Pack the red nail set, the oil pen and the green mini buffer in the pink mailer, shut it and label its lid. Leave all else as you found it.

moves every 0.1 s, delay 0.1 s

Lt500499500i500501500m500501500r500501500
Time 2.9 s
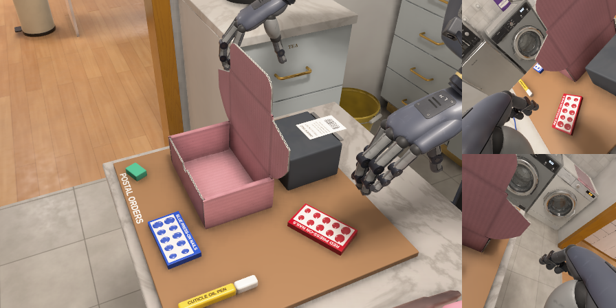C539 R513605458500600500402500482096t515488623i521606624m504606625r487607622l472604602e552580539 L561603369500600500598500518096t515512623i521394624m504394625r487393622l472396602e647598345

R500500505 L499500499500502500500t500491501i500509501m500509500r500509500l500507504
R500500513 L497501496501506500500t500489501i500513501m500512500r500512500l500509505
R499500521 L495503494501511501500t500485501i500514501m500512500r500512500l501509504
R499500527 L493504492502515501500t500487500i500512500m500512500r500512500l501510504
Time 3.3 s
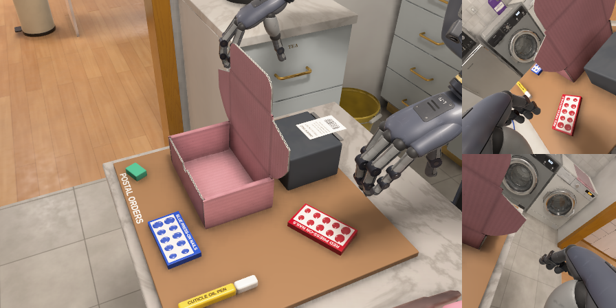C539 R513605462500600500402500482096t515488623i521606624m504606625r487607622l472604602e552580542 L560604367500600501599500512083t515503624i521405625m504403625r487403622l472403606e647598345

R500500525 L492504490502517500500t500488500i500511500m500512500r500512500l500508503
R500500519 L491505489502518500500t500487500i500511500m500512500r500512500l500513502
R499500511 L491505489502518501500t500487500i500512500m500512500r500512500l500513500
L491505489502518501500t500489500i500512500m500512500r500512500l500510499
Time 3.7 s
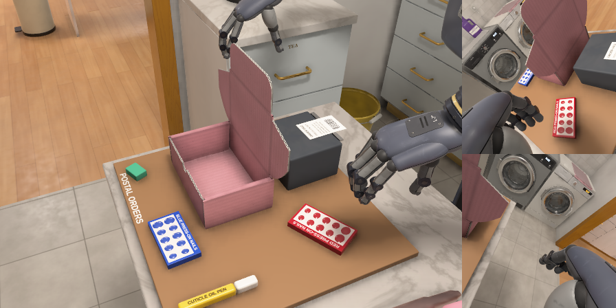C539 R512605472500600500402500482096t515488623i521606624m504606625r487607622l472604602e554580552 L557606363500600504599500485053t515487624i521420626m504418625r488418622l473417610e647599346

R500500501 L491505489502518501500t500492500i500506500m500507500r500506500l500508499
L491505489502518501500t500498500i500504500m500505500r500505500l500505500
L491505490502518501500t500498500m500503500r500503500
L491505490502518501500t500497499i500504499
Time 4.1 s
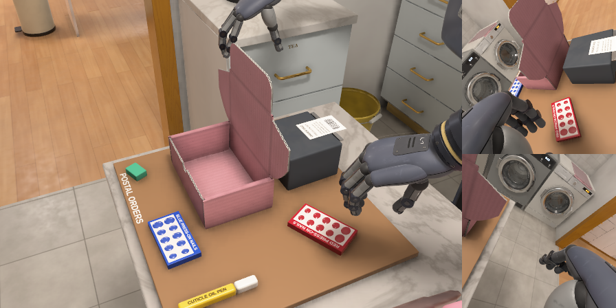C539 R512605472500600500402500482096t515488623i521606624m504606625r487607622l472604602e554580553 L553608358500600507591503458035t515478624i521429626m504428625r488427622l472427609e642601347

L492505489502518501500t501489498i500507499m500504499
L492505489502518501500t500499500i500499500m500501500
L491504489501518501500i500498501
L491504490501518500500
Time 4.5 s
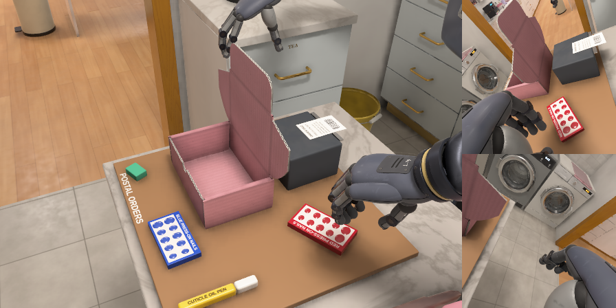C539 R512605472500600500402500482096t515488623i521606624m504606625r487607622l472604602e554580553 L549610354501599511576506435027t516473624i521432625m504431625r488429622l472427609e632601349

L491505490502517500500i500499500m500499500
L491505490502516501500
L493503492501514501500
L496502495500510500500
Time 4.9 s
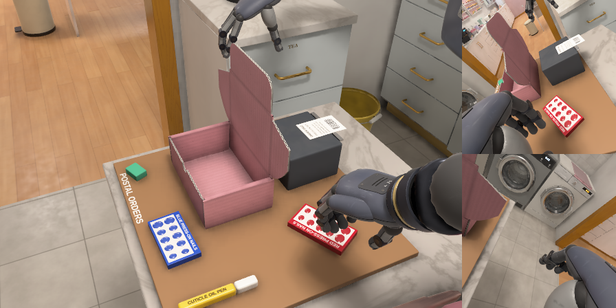C539 R512605472500600500402500482096t515488623i521606624m504606625r487607622l472604602e554580553 L545613349504599513556509418031t515476624i521430625m504430625r488429622l472427609e620597352

L498501497500505500500
hold
hold
hold
B505500495
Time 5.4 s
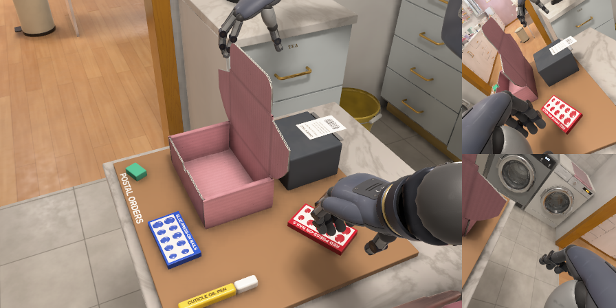C539 R512605472500600500402500482096t515488623i521606624m504606625r487607622l472604602e554580553 L544613348504599513551509414031t515476624i521430625m504430625r488429622l472427609e615594353

B519500483
B533499468
L493503502 B540499461
R495503502 B537499465
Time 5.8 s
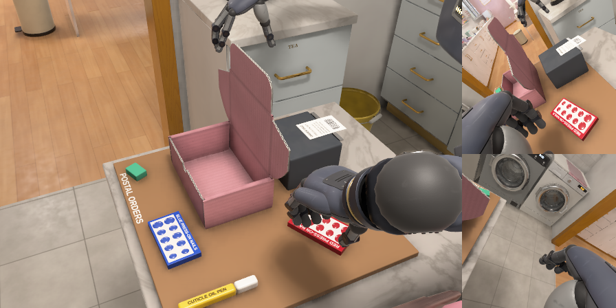C539 R506604478500600500401500487096t515488623i521606624m504606625r487607622l472604602e550580557 L531612352504599513546510412031t515476624i521430625m504430625r488429622l472427609e602594354

B525499477
hold
R509495498 L510496498
hold
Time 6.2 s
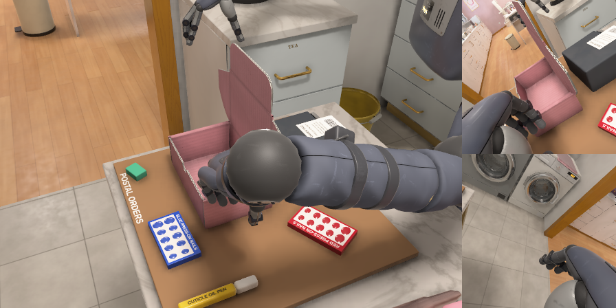C539 R491606489502600500400502495096t515488623i521606624m504606625r487607622l472604602e545580563 L507614362507599512540508409031t515476624i521430625m504430625r488429622l472427609e581594358

hold
hold
hold
hold
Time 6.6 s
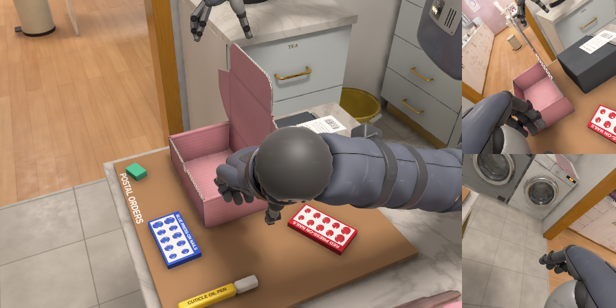C539 R494605488500600500400500494096t515488623i521606624m504606625r487607622l472604602e545580563 L511613361506599512540509409031t515476624i521430625m504430625r488429622l472427609e582594358

L503498499
hold
hold
L496501509e501500499
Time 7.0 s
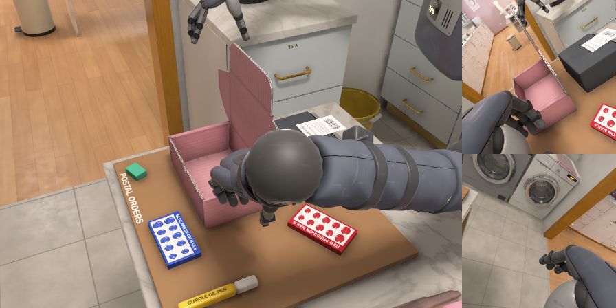C539 R494605488500600500400500494096t515488623i521606624m504606625r487607622l472604602e545580563 L511613361506599513540509409031t515476624i521430625m504430625r488429622l472427609e582594358

L494500519e501501499
L493499529e498505503
L491499535e495507507
L490506534
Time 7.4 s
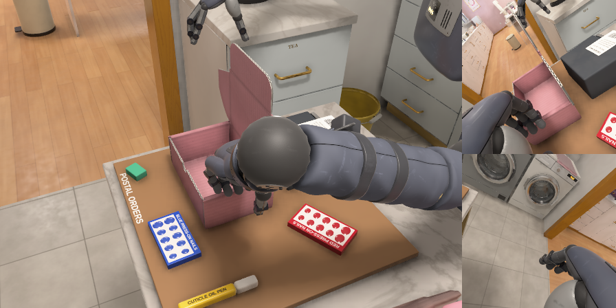C539 R494605488500600500400500494096t515488623i521606624m504606625r487607622l472604602e545580563 L508613368506599512540509409032t515476624i521430625m504430625r488429622l472427609e582595358

L491515528
L495521516
L499522504
L501519500
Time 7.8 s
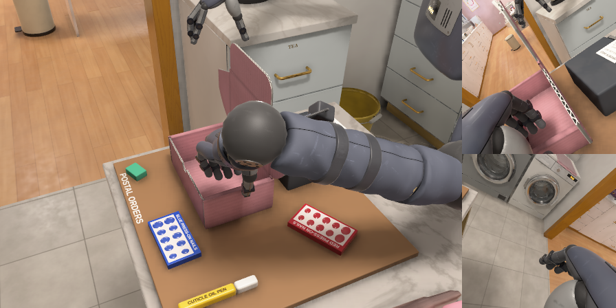C539 R494605488500600500400500494096t515488623i521606624m504606625r487607622l472604602e545580563 L504618380506599512540509409032t515476624i521430625m504430625r488429622l472427609e580599361

L501515500
L500508500
hold
hold
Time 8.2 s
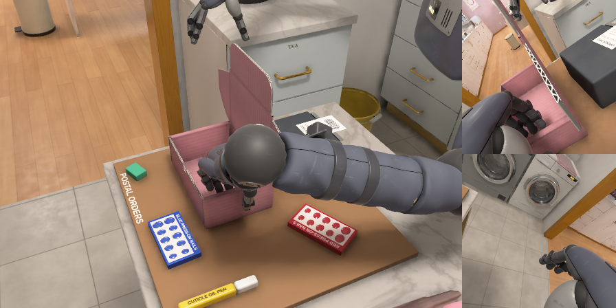C539 R494605488500600500400500494096t515488623i521606624m504606625r487607622l472604602e545580563 L505625380506599512540509409032t515476624i521430625m504430625r488429622l472427609e582602362

Lt500496500i500504500m500504500r500504500l500504500
Lt500495500i500505500m500505500r500505500l500505500
Li500505500m500505500r500505500l500505500
Lt500496500i500505500m500505500r500505500l500505500
Lt500496500i500505500m500505500r500505500l500505500
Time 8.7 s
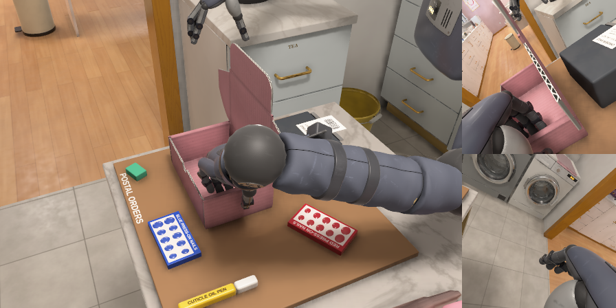C539 R494605488500600500400500494096t515488623i521606624m504606625r487607622l472604602e545580563 L505625380506599513540509409023t515472624i521434625m504434625r488433622l472432609e582602362

Li500505500m500505500r500505500l500505500
Lt500496500i500506500m500505500r500505500l500505500
Lt500496500i500506500m500505500r500505500l500505500
Lt500496500i500506500m500505500r500505500l500505500
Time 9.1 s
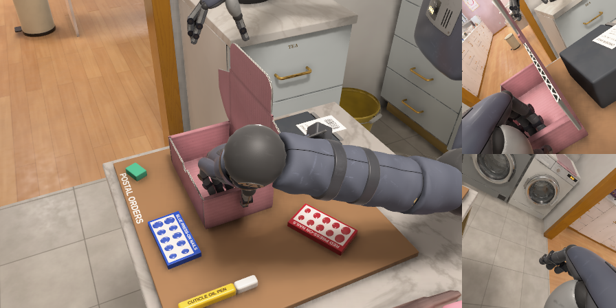C539 R494605488500600500400500494096t515488623i521606624m504606625r487607622l472604602e545580563 L505625380506599512540509409013t515468624i521440626m504440625r488439622l472438609e582602362

Lt500496500i500506500m500505500r500505500l500505500
Lt499500500i500502500m500501500r500506500l500506500
Lt500493498i500504498m500501499r500506500
Lt501486495i499507496m500502498r500502499
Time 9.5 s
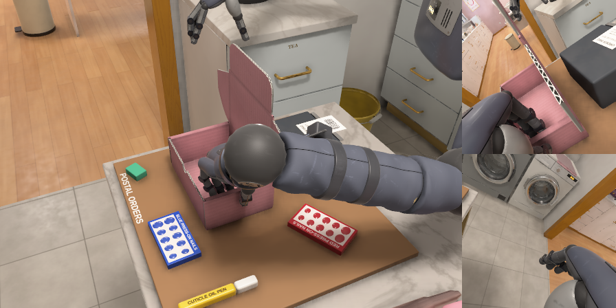C539 R494605488500600500400500494096t515488623i521606624m504606625r487607622l472604602e545580563 L505625380506599512540509409007t515467625i521445627m504444626r487445622l472444609e582602362

Lt502480493i499509496m500504498r500503499
L500499500t501482493
L500492500t501483494i499510496l501501500
L500485500i499511496r501503499
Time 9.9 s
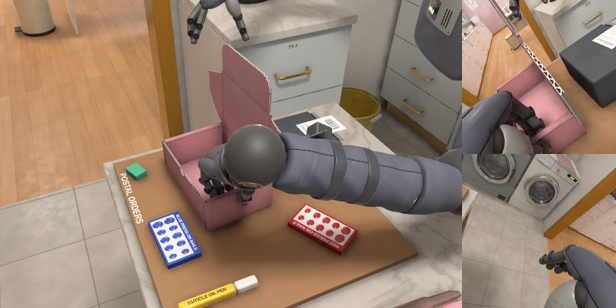C539 R494605488500600500400500494096t515488623i521606624m504606625r487607622l472604602e545580563 L505625380506599512540509409005t516464624i521444626m504445625r487447622l472447609e582602362

L500482501
L500481501r501503499
L500483500
L500486500
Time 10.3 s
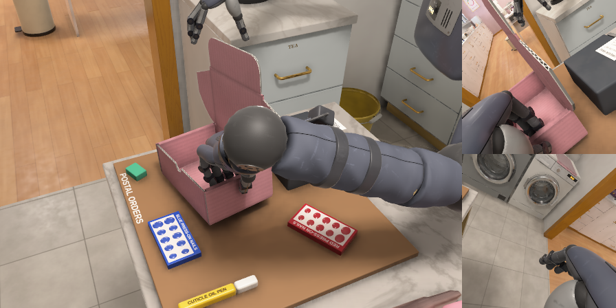C539 R494605488500600500400500494096t515488623i521606624m504606625r487607622l472604602e545580563 L505618380506599512540509409005t516464624i520443626m504445625r488448622l472447609e580600361

L500492500
hold
hold
Lt499485495i500513495l500501500
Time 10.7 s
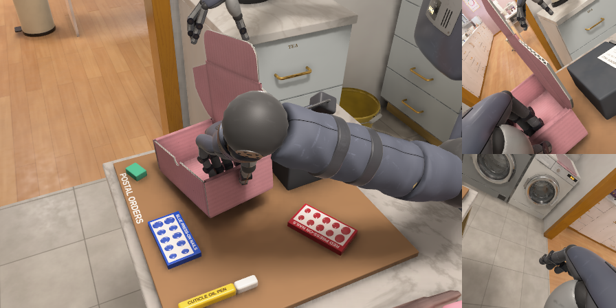C539 R494605488500600500400500494096t515488623i521606624m504606625r487607622l472604602e545580563 L505614380506599512540509409005t516463624i520443626m504445625r488448622l473447609e579598361

L501499500500499500500
L501498501501496500500
L502497501502492501500
L503497501503488501500
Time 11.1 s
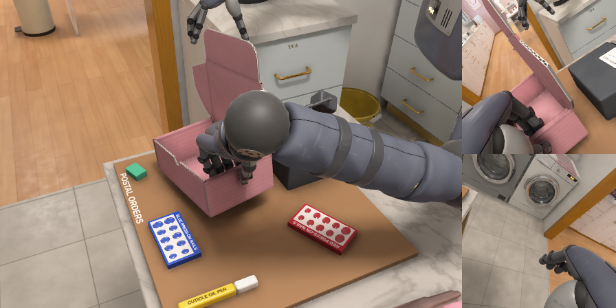C539 R494605488500600500400500494096t515488623i521606624m504606625r487607622l472604602e545580563 L505614381505599513544510411005t516464624i521443626m504445625r488448622l472448609e582599360

L503496502503485502500
L504495504503483502500
L505496505503482502500
L505497507503482503500
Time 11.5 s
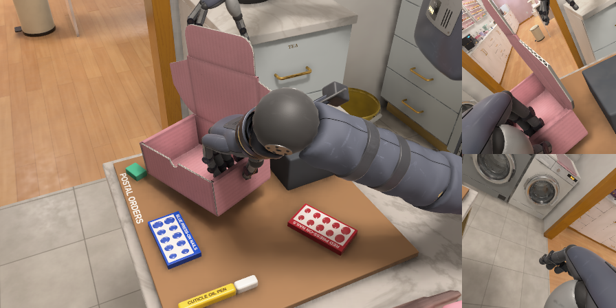C539 R494605488500600500400500494096t515488623i521606624m504606625r487607622l472604602e545580563 L506612382500598517561514422005t516464624i521443626m504445625r488448622l472448609e588602357

L505497508503483503500e525505489
L504498508502483502500t498485494e522503490
L504499510501482501500
L503500511501482501500
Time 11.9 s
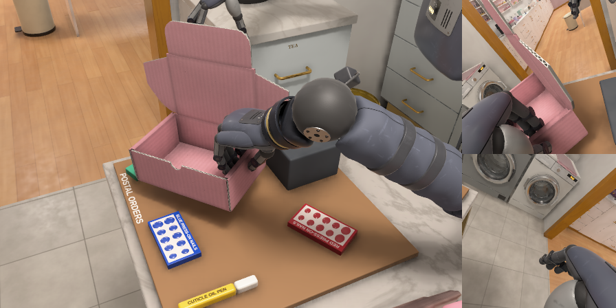C539 R494605488500600500400500494096t515488623i521606624m504606625r487607622l472604602e545580563 L507611385491598520579519442005t516464624i521443626m504445625r488448622l472448609e598605353

L502500511501482501500
L501500512500482501500
L500500513500482500500
L500501513500482500500
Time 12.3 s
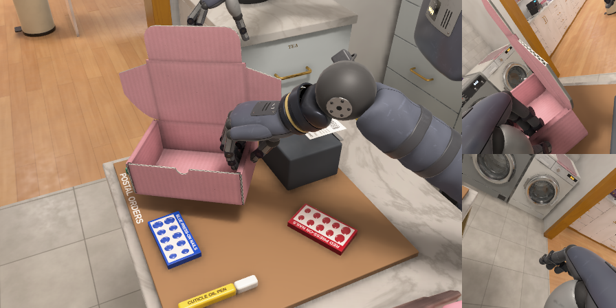C539 R494605488500600500400500494096t515488623i521606624m504606625r487607622l472604602e545580563 L508611390485597517592520466005t516464624i521443626m504445625r488448622l472448609e604606351

L500500513500482501500t497485495l501501499
L499500513500482500500
L498499514500482500500
L497500514500482501500
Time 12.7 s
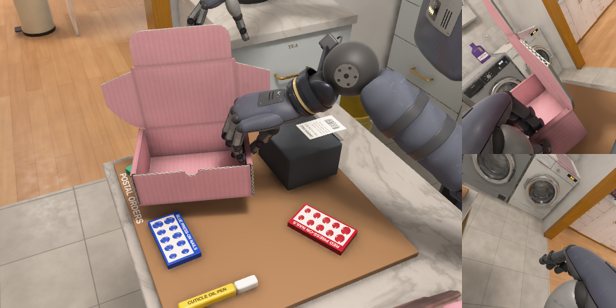C539 R494605488500600500400500494096t515488623i521606624m504606625r487607622l472604602e545580563 L507611395481597512598520492005t516464624i521443626m504445625r488448622l473448609e602608353

L497500514500482501500
L497500514500482500500
L496500513500482500500l500499500
L495500513500482500500
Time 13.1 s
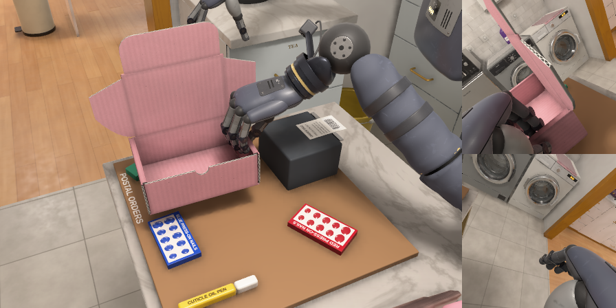C539 R494605488500600500400500494096t515488623i521606624m504606625r487607622l472604602e545580563 L506611401478597506596521520005t516464624i521443626m504445625r488448622l473448609e594612359

L495500513500482500500
L495500513500482500500
L494500512499482500500
L494500512499482500500
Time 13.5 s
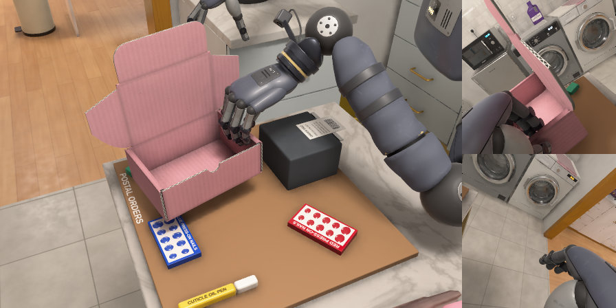C539 R494605488500600500400500494096t515488623i521606624m504606625r487607622l472604602e545580563 L503612407477597500586521546005t516464624i521443626m504445625r488448622l473447609e583615369

L494500511500483500500
L494500510500485501500e482495518
L494499510500487501500e481468495
L495499508500488500500e479439478
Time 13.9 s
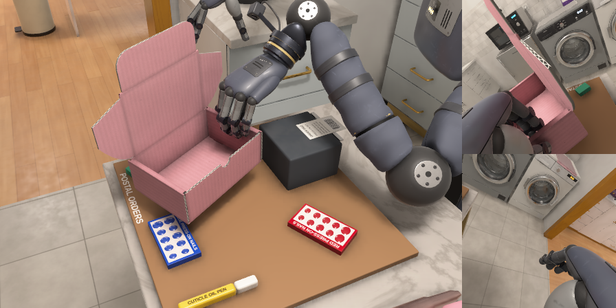C539 R494605488500600500400500494096t515488623i521606624m504606625r487607622l472604602e545580563 L501612411477597494572521566005t516464624i521443626m504445625r488448622l473447609e573614379

L495501504500486499500t497485495r500504498e478427482
L494501505500484499500e478430496
L493500506500482500500e479439509
L493500507500482500500e481451518
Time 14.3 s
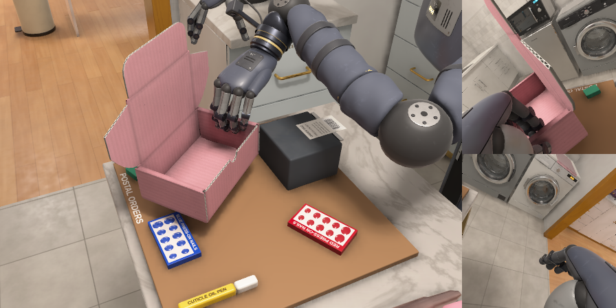C539 R494605488500600500400500494096t515488623i521606624m504606625r487607622l472604602e545580563 L498612414479597488556522580005t515464624i521443626m504445625r487448622l473447609e563586373

L493500506500482500500e483460522
Re500500501 L493501505500482500500e485467525
L493502504500482500500e487473527
L493503504500482500500e488481528
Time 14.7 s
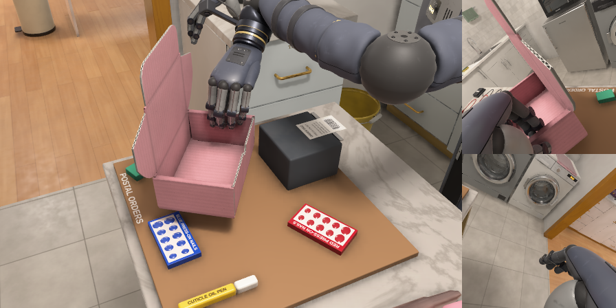C539 R494605488500600500400500494096t515488623i521606624m504606625r487607622l472604602e545580563 L494613417484597482528522594005t515464624i521443626m504445625r487448622l473447609e554565385

L494504504500482500500e490486527
L495505503500482500500e491489527
L495505502500483500500e493491525
L496505501500485500500e494495522
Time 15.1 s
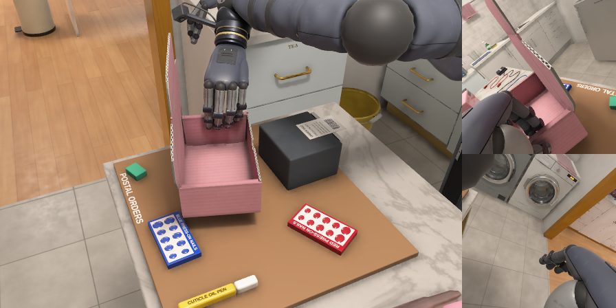C539 R494605488500600500400500494096t515488623i521606624m504606625r487607622l472604602e545580563 L492614418489597479504522598005t515464624i521443626m504445625r487448622l473447609e551560394

L498504501500488500500e496497517
L499502501500492500500e497499512
L499501500500496500500
hold
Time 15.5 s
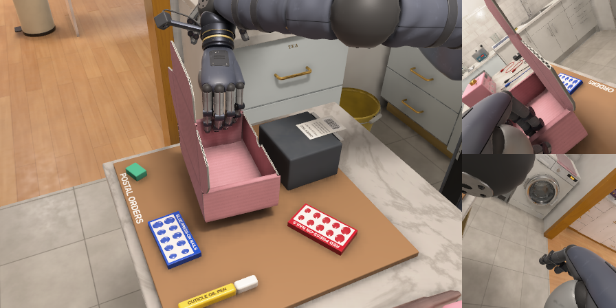C539 R494605488500600500400500494096t515488623i521606624m504606625r487607622l472604602e545580563 L491616418493597477485521597005t515464624i521443626m504445625r487448622l473447609e549559402

hold
hold
L500507500e500497503
L500514500e499497506
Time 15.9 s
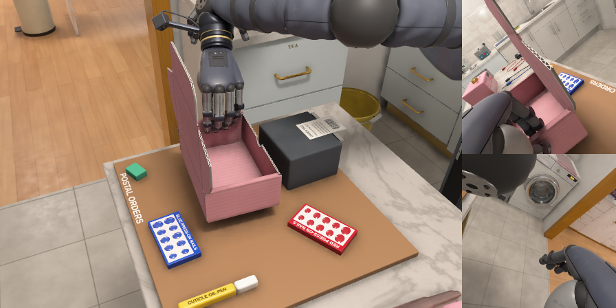C539 R494605488500600500400500494096t515488623i521606624m504606625r487607622l472604602e545580563 L491617418493597477484521596005t515464624i521443626m504445625r487448622l473447609e549559402

L501514500
L501512500t496486494
L500511500
L500508500
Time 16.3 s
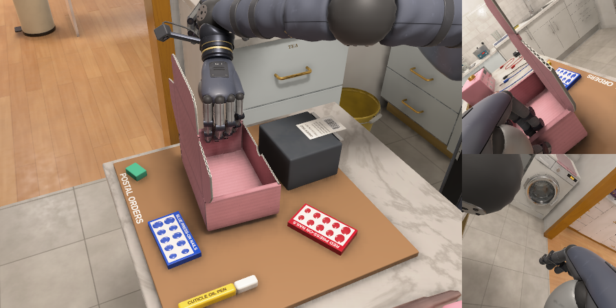C539 R494605488500600500400500494096t515488623i521606624m504606625r487607622l472604602e545580563 L491623418493597477484521596005t515464624i521443626m504445625r487448622l473447609e548560404

L500504500
hold
hold
Lt498489497i500509497m500502499r501503499
L501498500t499496499i500503499m500501500r500501500
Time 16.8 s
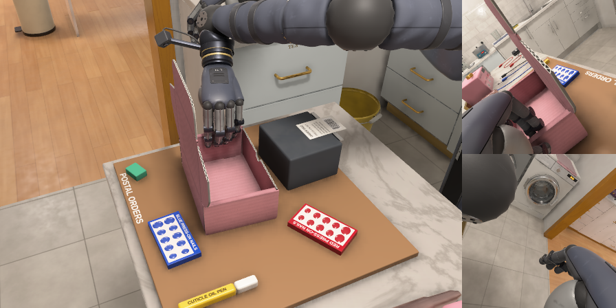C539 R494605488500600500400500494096t515488623i521606624m504606625r487607622l472604602e545580563 L491625418493597477484521596005t515465624i521444626m504445625r487448622l473447609e548561404

Lt500501500i500499500m500499500r500499500l500499500
L500496500t500502500i500498500m500498500r500498500l500498500
L500488500t500503500i500497500m500496500r500496500l500496500
L501480500500501500500t500504500i500496500m500495500r500496500l500495500
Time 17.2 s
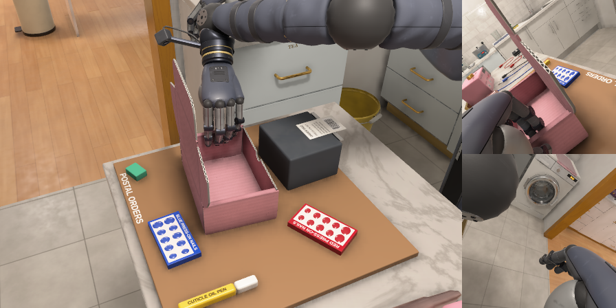C539 R494605488500600500400500494096t515488623i521606624m504606625r487607622l472604602e545580563 L491623418493597477484522596009t515467624i521442626m504444625r487446622l473446609e548561404

L504477497501507498500t500511500i500487499m500486500r500487500l500484500e506477490
L508479494503513497500t500519500i500480499m500480500r500476500l499480501e510470482
L511485492504516497500t500525500i500475499m500476500r501472500l500474501e513475474
L512492491504517496500i500480500m500481500r501479500l500480500e514484471
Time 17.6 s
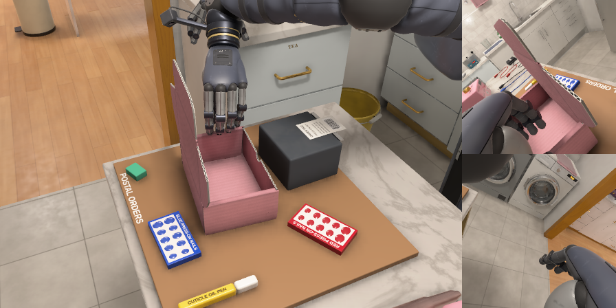C539 R494605488500600500400500494096t515488623i521606624m504606625r487607622l472604602e545580563 L493614416493598481498519598039t515481624i521426625m504427625r487428623l472427610e551552399

L513495489504517496500m500488500r501487499l501486498
L516496486504517496500r500494499
L524495479504515497500t500501500i500499500l500497499
L532495471503513498500
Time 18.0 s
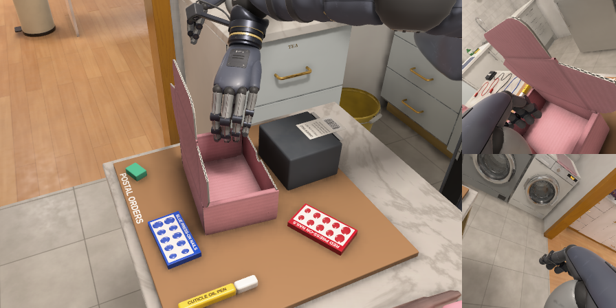C539 R494605488501600500400501494096t515488623i521606624m504606625r487607622l472604602e545580563 L500612411495599489525512596070t515496624i521411625m504411625r488411622l473410609e558546385

L537495465503511498500e538495452
L538496463502509498500e542498454
L538500463502509498500e546509454
L538505463502510497500
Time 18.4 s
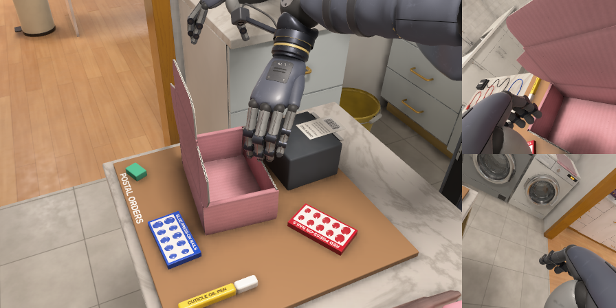C539 R494605488500600500400500494096t515488623i521606624m504606625r487607622l472604602e545580563 L517610396495600493541508591070t515496624i521411625m504411625r488410622l472409608e575544364

L535513462502510497500
L532520464502510498500
L527526468503510498500
L521528472502509498500
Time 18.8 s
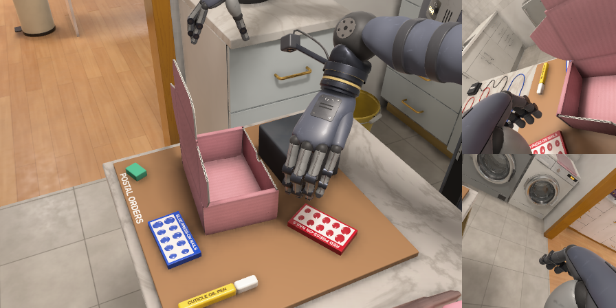C539 R494605488500600500400500494096t515488623i521606624m504606625r487607622l472604602e545580563 L532617380498600498555503583070t515496624i521411625m504411625r488410622l472409608e599554346

L515524479501507498500e532527489
L509517487501504499500
L504509493
L501503498500501500500
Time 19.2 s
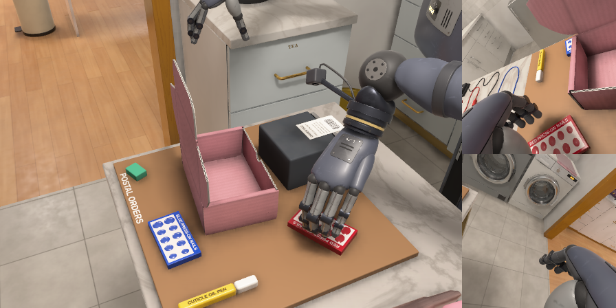C539 R494605488500600500400500494096t515488623i521606624m504606625r487607622l472604602e545580563 L538627372500600500562500578070t515496624i521411625m504411625r488410622l472409608e615565340

hold
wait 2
Lt500502500i499497500m500505499r500501500
Lt500507501i498492501m500522491r500516496l501507502
Lt500512500i496487500m502541469r501542479l504533499
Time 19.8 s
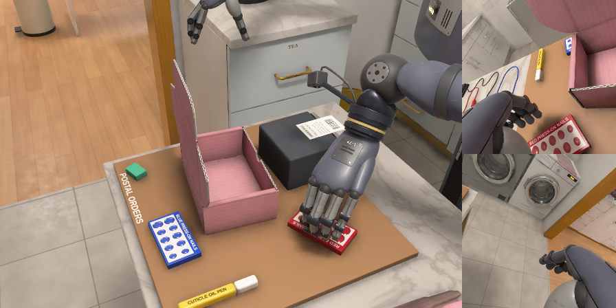C539 R494605488500600500400500494096t515488623i521606624m504606625r487607622l472604602e545580563 L538627372500600500563500578071t515497624i520409625m504414625r488411621l472409609e616565340

Lt500513499i495488498m502538455r502545459l507552478
Lt500509498m503521461r503532454l506543454
Li498496499r502511469l502520456
Lm500501492l500500473
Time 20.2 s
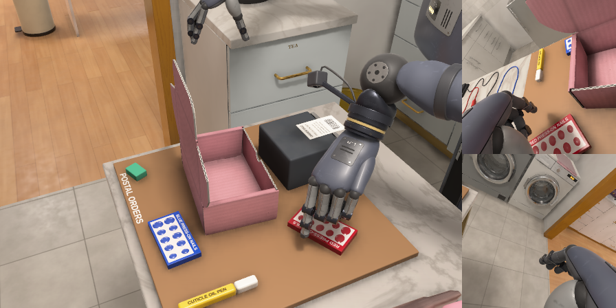C539 R494605488500600500400500494096t515488623i521606624m504606625r487607622l472604602e545580563 L538627372500600500563500578070t515510624i516396624m506456582r489459583l479461588e616565340

Lr500500496l500499493
Lt500492501i500503501r500499495l500499496
L500503500t500484501i500511501
L500508500i500512501
